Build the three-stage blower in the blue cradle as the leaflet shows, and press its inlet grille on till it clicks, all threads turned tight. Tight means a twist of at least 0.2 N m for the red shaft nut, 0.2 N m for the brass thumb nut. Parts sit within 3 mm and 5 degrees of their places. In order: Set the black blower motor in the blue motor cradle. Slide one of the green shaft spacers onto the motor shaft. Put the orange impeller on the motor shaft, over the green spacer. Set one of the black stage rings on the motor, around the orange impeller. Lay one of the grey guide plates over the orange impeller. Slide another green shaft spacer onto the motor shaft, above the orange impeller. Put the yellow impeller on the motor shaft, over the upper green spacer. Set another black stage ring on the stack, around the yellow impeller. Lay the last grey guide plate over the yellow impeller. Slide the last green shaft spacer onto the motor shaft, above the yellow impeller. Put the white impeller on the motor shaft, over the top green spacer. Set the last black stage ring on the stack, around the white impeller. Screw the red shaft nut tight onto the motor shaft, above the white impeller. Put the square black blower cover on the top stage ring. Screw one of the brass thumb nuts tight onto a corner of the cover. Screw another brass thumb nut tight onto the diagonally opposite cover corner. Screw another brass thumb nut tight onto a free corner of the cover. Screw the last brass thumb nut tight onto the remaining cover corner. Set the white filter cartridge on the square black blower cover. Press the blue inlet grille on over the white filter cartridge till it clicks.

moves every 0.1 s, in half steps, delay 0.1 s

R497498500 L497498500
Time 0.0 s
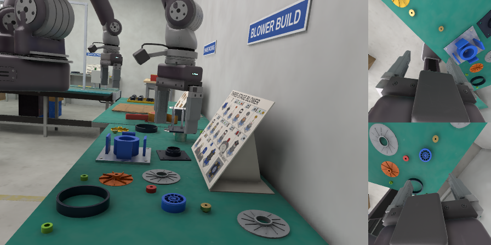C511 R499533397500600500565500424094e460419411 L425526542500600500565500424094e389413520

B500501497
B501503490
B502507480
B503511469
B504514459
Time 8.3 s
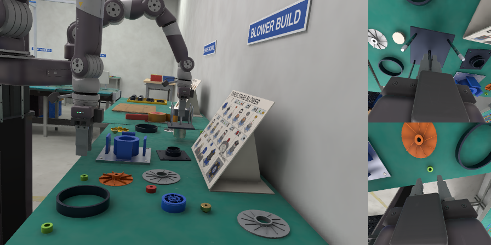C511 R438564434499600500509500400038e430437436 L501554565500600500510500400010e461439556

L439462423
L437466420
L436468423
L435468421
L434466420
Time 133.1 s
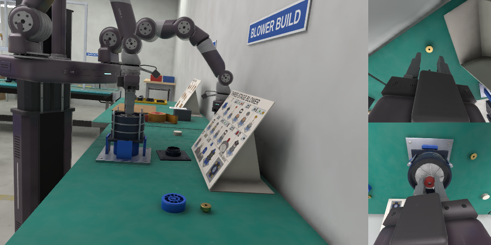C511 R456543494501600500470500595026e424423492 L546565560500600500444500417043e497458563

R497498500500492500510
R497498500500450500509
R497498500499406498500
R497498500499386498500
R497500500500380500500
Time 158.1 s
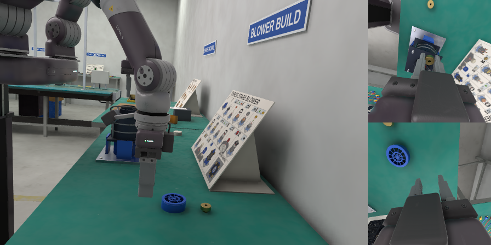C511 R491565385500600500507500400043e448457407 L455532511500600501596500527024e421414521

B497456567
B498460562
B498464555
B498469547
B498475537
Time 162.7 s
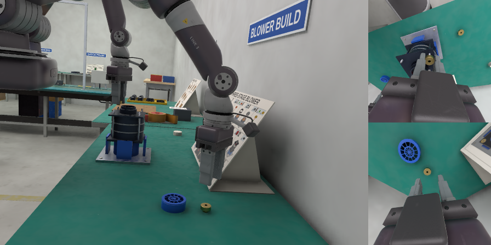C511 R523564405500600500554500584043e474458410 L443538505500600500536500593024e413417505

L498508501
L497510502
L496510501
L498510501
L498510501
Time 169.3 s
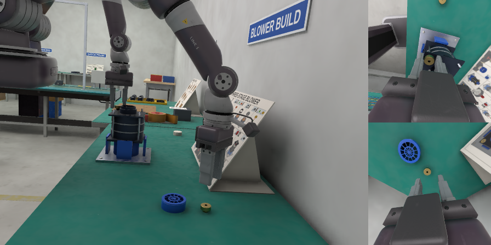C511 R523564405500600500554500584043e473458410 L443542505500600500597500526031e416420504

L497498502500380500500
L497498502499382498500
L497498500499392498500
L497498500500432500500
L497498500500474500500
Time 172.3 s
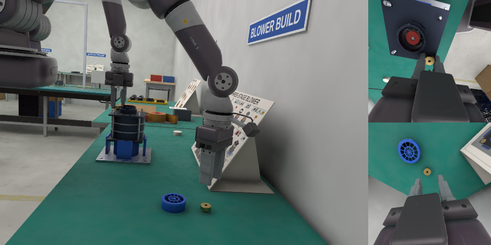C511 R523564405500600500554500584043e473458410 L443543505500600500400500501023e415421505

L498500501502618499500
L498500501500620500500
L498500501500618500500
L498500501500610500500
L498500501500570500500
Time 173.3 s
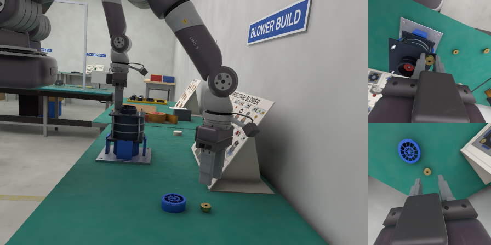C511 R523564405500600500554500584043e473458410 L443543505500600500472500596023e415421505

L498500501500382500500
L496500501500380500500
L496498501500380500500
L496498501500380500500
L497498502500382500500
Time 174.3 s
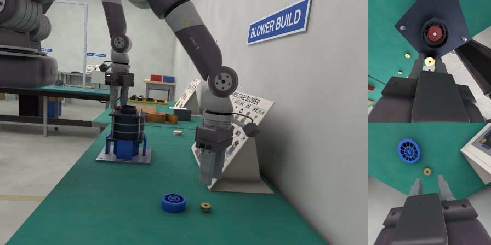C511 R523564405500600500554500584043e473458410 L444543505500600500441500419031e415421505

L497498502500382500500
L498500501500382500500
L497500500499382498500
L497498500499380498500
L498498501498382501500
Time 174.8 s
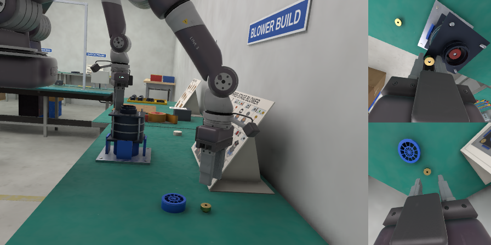C511 R523564405500600500554500584043e473458410 L443543505500600501547500412031e415421504

L498498501497382500500
L498498501499382498500
L498498501500380500500
L497500500500382500500
L497498500499382498500
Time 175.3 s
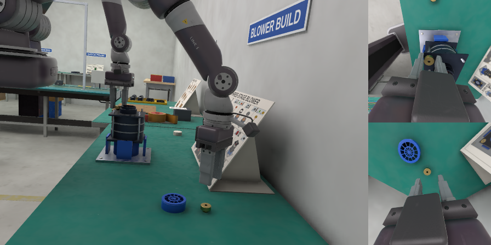C511 R523564405500600500554500584043e473458410 L444543505500600500600500504031e415421505

L497498502499382498500
L497498502500382500500
L497500500500382500500
L497498500500390500500
L498498501500432500500
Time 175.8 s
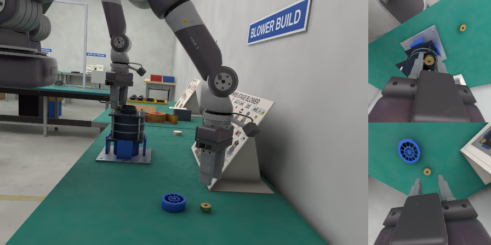C511 R523564405500600500554500584043e473458410 L443543505500600500541500591031e415421505

hold
L498500501502496499500
hold
L496498501
L496498501500510500469
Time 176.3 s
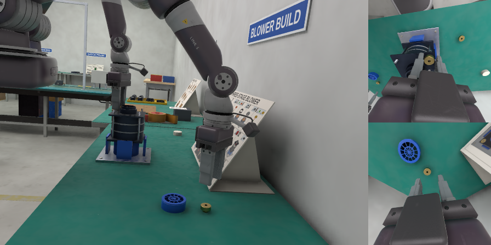C511 R523564405500600500554500584043e473458410 L444543505500600501522499598031e415421504

L497498502500550500500
L498500501500594500500
L498500501500616500500
L498500501500620500500
L498500501500618500500
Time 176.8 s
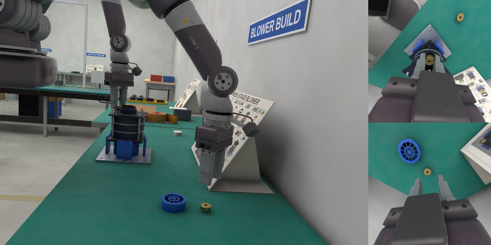C511 R523564405500600500554500584043e473458410 L443543505500600500579499561023e415421504

L498500501501620502500
L498500501501618502500
L500500503500618500500
L500500503500620500500
L500500503500618500500
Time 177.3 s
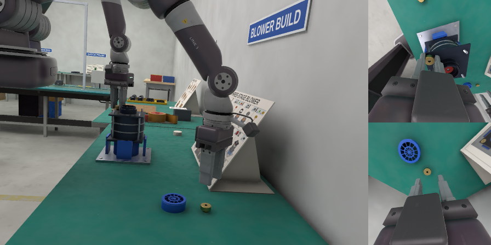C511 R523564405500600500554500584043e473458410 L443543505500600500589500455023e415421505

L500500503500618500500
L500500503502620499500
L500500503502620499500
L500500503503618500500
L500500503503620500500
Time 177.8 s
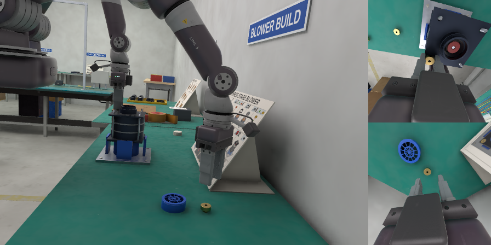C511 R523564405500600500554500584043e473458410 L443543505500600500498500400023e415421505

L498500501502618499500
L498500501502620499500
L498500501502620499500
L498500501502620499500
L498500501502620499500
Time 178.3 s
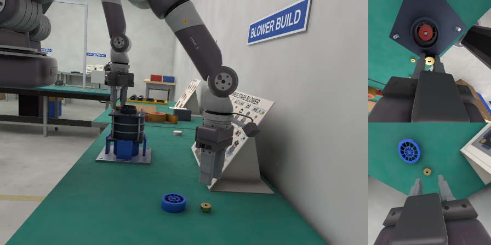C511 R523564405500600500554500584043e473458410 L443543505500600500409500458023e415421505

L498500501502620499500
L498500501502618499500
L498500501500618500500
L498500501500618500500
L498500501500620500500
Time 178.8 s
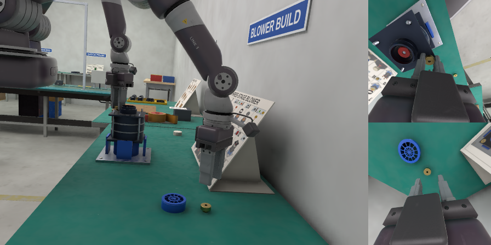C511 R523564405500600500554500584043e473458410 L443543505500600500422500563023e415421505

L498500501500612500500
L498500501500570500500
hold
hold
hold
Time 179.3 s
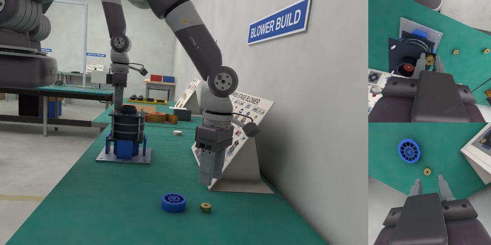C511 R523564405500600500554500584043e473458410 L443543505500600500476500597023e415421505

L498500501500452500510
L498500501500402500508
L497500502500382500500
L497498502500380500500
L497498500500382500500
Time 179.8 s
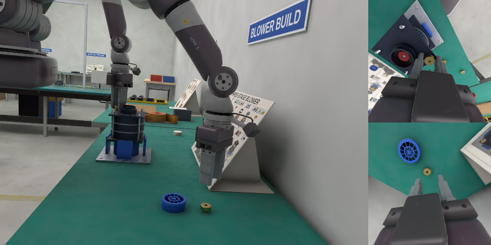C511 R523564405500600500554500584043e473458410 L443543505500600500419500559031e415422505

L497498500500384500500
L496498501500382500500
L497498502500382500500
L498500501500382500500
L498500501499384498500
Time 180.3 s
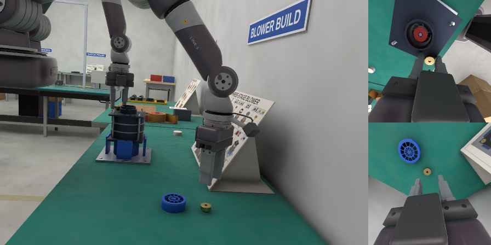C511 R523564405500600500554500584043e473458410 L443543505500600500411500454031e415421505

L497500500499382498500
L496498501500382500500
L496498501500380500500
L498498501500382500500
L498500501497384500500
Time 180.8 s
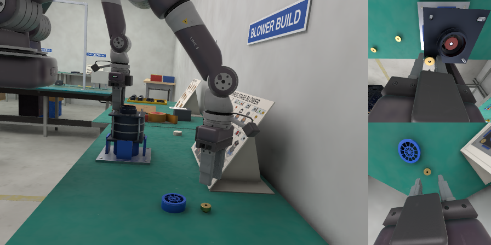C511 R523564405500600500554500584043e473458410 L443543505500600501502501400031e415421504

L497500500499382498500
L496498501500382500500
L496498501500384500500
L498498501499382498500
L498498501499382498500
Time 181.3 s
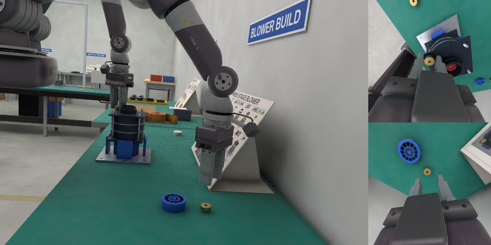C511 R523564405500600500554500584043e473458410 L443543505500600501590501456031e415422504

L498498501499380498500
L498498501499392498500
L497498500500432500500
L497500500500476500500
hold
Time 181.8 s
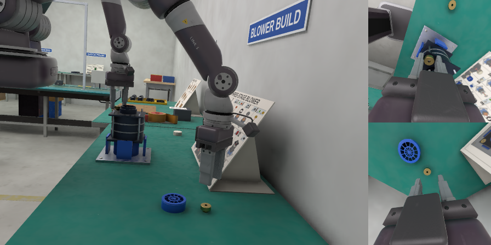C511 R523564405500600500554500584043e473458410 L443543505500600500591500541031e415422505

L497498502
L497498502500508500469
L498498501500548500500
L498498501500592500500
L498498501500610500500
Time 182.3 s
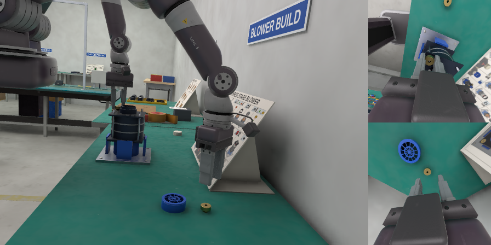C511 R523564405500600500554500584043e473458410 L443543505500600500598500518023e415422505

L498498501500614500500
L498498501500616500500
L498498501500614500500
L498500501500614500500
L498500501502616499500
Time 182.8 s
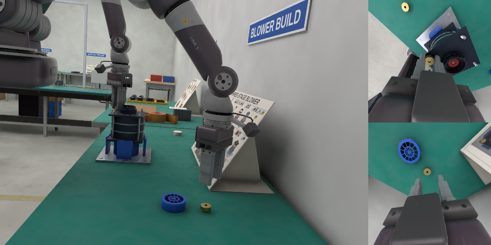C511 R523564405500600500554500584043e473458410 L443543505500600500562500422023e415422505

L498500501502614499500
L498500501500614500500
L498500501501614502500
L497500502503616500500
L497500502502616499500
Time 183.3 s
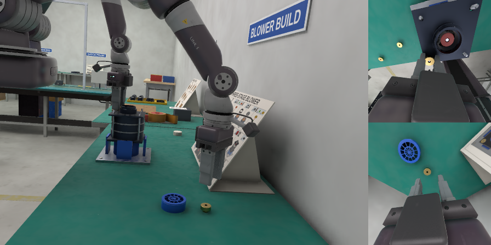C511 R523564405500600500554500584043e473458410 L443543505500600500461500408023e415422505

L497500502500610500500
L497500502500584500500
L498498501500470500500
L498498501
hold
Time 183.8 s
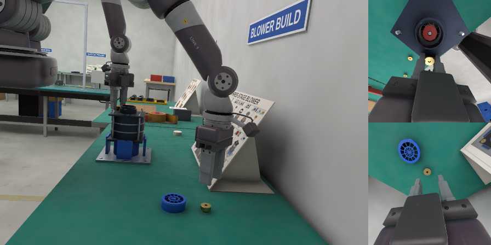C511 R523564405500600500554500584043e473458410 L443543505500600500428500430024e415422505

hold
hold
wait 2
L498498501499544498500
L498498501499586498500
L498498501502596499500
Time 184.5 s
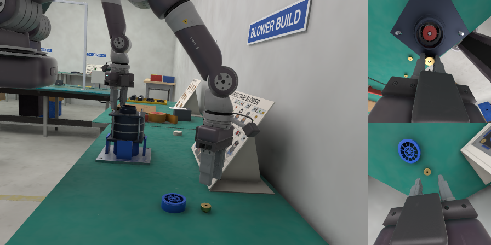C511 R523564405500600500554500584043e473458410 L443543505500600500416500445024e415422505

L498498501502582499500
L498498501500548500500
L498498501500518500500
hold
hold
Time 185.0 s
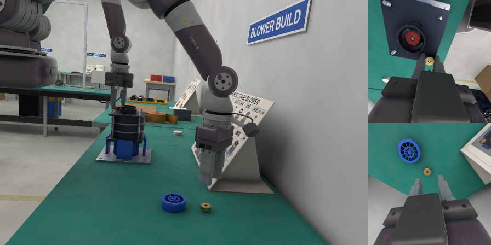C511 R523564405500600500554500584043e473458410 L443543505500600500400500490024e415422505

hold
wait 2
L498500501500500500510
L498500501500500500507
hold
hold
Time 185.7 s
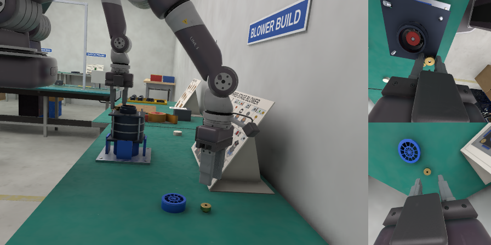C511 R523564405500600500554500584043e473458410 L444543505500600500400500490031e415422505

L496494501
L496476501
L495458504500498497512
L495456509499488498500
L496466518500474500500
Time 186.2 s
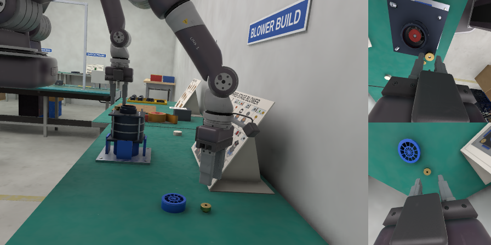C511 R523564405500600500554500584043e473458410 L443538506501600500401501489042e411418505

L496484531500454500500
L497502541500438500500
L496516547498428501500
L496526549500424500500
L496538549500424500500
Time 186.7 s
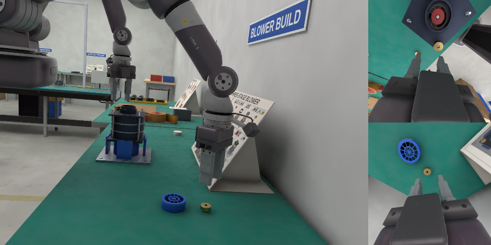C511 R523564405500600500554500584043e473458410 L443537515500600500419500441043e410417510

L496548549500422500500
L496554549500422500500
L496554549502424499500
L496556549502422499500
L496558549500422500500
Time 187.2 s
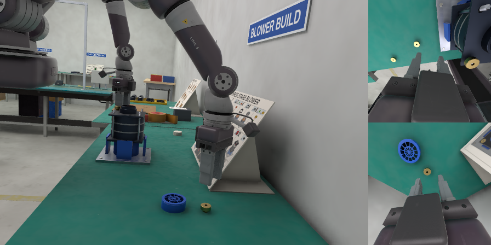C511 R523564405500600500554500584043e473458410 L442551528500600500480500402043e417427520

L496556549500424500500
L496552547502430499500
L496542537502442499500
L495528527502460499500
L496514514502480499500
